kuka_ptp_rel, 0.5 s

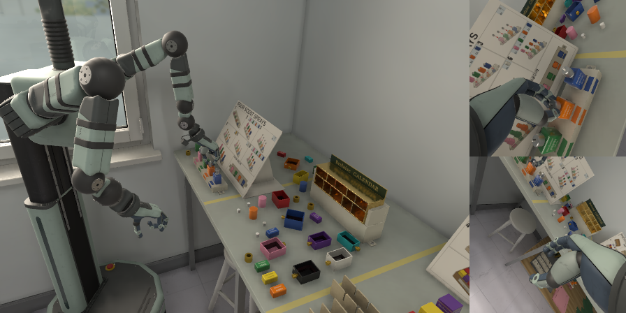R joints 119 9 -30 128 -58 18 -76, 384 -239 100, 0 -1 -100, 74 68 -1, 48, tips 13 9 105, 20 69 105, 6 70 105, -8 33 55. L joints 121 1 -2 122 3 38 8, 461 232 81, 0 0 -100, -99 -15 0, 12, tips 13 -26 104, 20 -52 105, 5 -49 104, -9 -36 47. Torso joints 811. Base. Camera 710 -904 708, -11 88 -46, 99 14 2

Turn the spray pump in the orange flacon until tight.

R: GRIP(48.4)
L: PTP_REL {A1 -3.45, A2 10.54, A3 -13.47, A4 -11.47, A5 -39.70, A6 -25.22, A7 -61.10}
L: GRIP(0.0)
L: SET_thumb({thumb_x 0.5, thumb_y -7.7, thumb_z -3.6})
L: SET_index({index_x -0.2, index_y 4.0, index_z -2.0})
L: SET_middle({middle_x 0.2, middle_y 4.7, middle_z -1.6})
